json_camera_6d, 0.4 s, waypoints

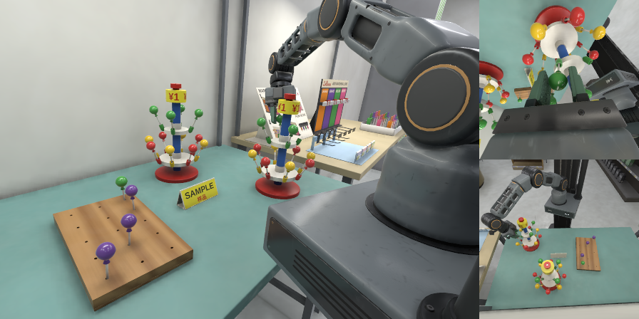R 137 -135 833, -2 100 -5, 93 0 -36, 33. Base. Camera 365, 7 -94 -34
{"arm": {"position": [0.137, -0.135, 0.833], "rotation": [0.361, 0.054, 0.931, 0.932, 0.003, -0.362], "gripper": 0.033}, "base": [0.000, 0.000, 0.000]}

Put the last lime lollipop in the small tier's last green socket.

{"arm": {"position": [0.136, -0.141, 0.833], "rotation": [0.361, 0.054, 0.931, 0.932, 0.003, -0.362], "gripper": 0.044}, "base": [0.000, 0.000, 0.000]}
